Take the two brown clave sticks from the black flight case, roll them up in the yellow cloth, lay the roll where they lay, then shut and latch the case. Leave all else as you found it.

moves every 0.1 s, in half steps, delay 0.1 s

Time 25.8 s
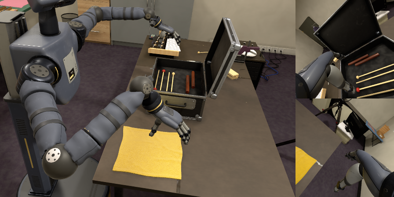C534 R532655428500600500600500493096t515488623i521606624m504606625r487607622l472604602e453638379 L547658638518598500402518500096t515512623i523394624m506394625r490460567l479462562e435621644

hold
L505504497t500489502i500508501m500505500
L520520487500502500500t500483502i500515501m500512500l500500499
L540540476500506500500t500484501i501514500m500512500
L558556467500506498500t500489500i501511500m500512500
L569564460500506498500t500489500i500512500m500512500
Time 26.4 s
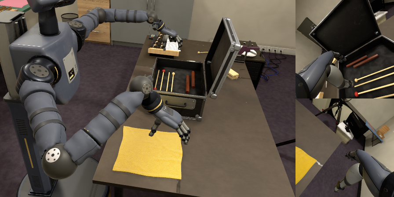C534 R532655428500600500600500493096t515488623i521606624m504606625r487607622l472604602e453638379 L553664634518598499402518503072t515495625i524410625m506406625r490460566l479461560e440622643

L569566458500508498500t500486500i500513500m500512500
L569566458501508496500t500487500i500512500m500512500e573524471
L570566456501508496500t500490500i500505500m500512500e570522467
L569562458501508496500t500498500i500505500m500510500
L560556465500506498500t500498500i500504500m500505500
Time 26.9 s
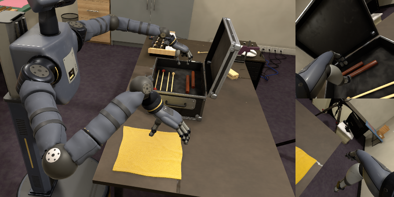C534 R532655428500600500600500493096t515488623i521606624m504606625r487607622l472604602e453639379 L573682622519598498402519510037t515478625i524426625m506425625r490460566l479461560e459629636

L545544473500504498500t500497499i500503500
L523522485t501487497i499506499m500505498r500500498l500499498
Lt500499500i500501500m501501500r500500501l500499500
L500498502i500499500r500500501l500500501
Lt499506501m500498501
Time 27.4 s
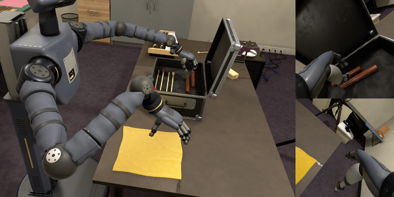C534 R532655428500600500600500493096t515488623i521606624m504606625r487607622l472604602e453639379 L581690618520598497403520513026t516472624i523432625m506431625r490460566l479461559e469634629

hold
L500504498
L498518498
L496536499500502500500
L498552500
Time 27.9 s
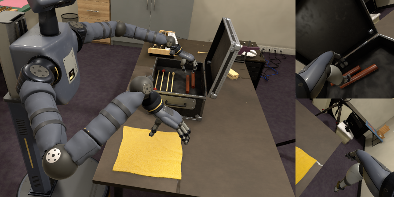C534 R532655428500600500600500493096t515488623i521606624m504606625r487607622l472604602e453639379 L580694618520598497403520513032t515477624i524430625m506430625r490460566l479461560e470636629

L500560500
L500558500
L498552500
L498540500
L500530500
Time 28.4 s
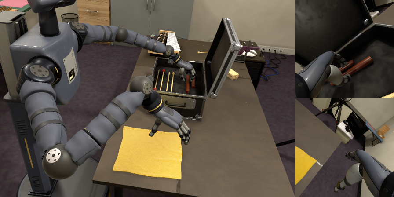C534 R532655428500600500600500493096t515488623i521606624m504606625r487607622l472604602e453639379 L580708617520598497403520514032t515477624i524430625m506430625r490460566l479461560e472643625

L500522502
L500516500
hold
L500502500
L500500500t500499500m500501500
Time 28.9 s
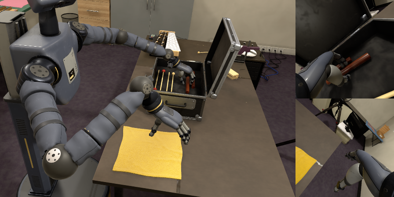C534 R532655428500600500600500493096t515488623i521606624m504606625r487607622l472604602e453639379 L580712618520598497403520513032t515477624i524430625m506430625r490460566l479461560e472645624

Lt500491500i500509500m500509500
Lt500488500i500511500m500512500
Lt500497500i500503500m500502500
Lt501494498i500501499m500502498r500500499l500500499
Lt501486495i499504498m500505497r500500497l501500497
Lt502480493i498509497m500510496
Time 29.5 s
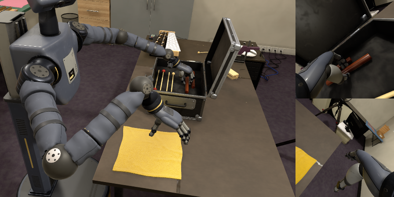C534 R532655428500600500600500493096t515488623i521606624m504606625r487607622l472604602e453639379 L580712618520598497403520513017t515469624i524436625m506436625r490460566l479461559e472645624

L500494500r500500497l501500497
L500484500i499510497m499510496r500500497l501500497
L500466500t501487496i500508498m499508497r500500497
L500448500t500499501i500500501m500502500r500500497l500500498e494468515
L500428500t500501501i500500501m500499501r500499498l500499498e489460518
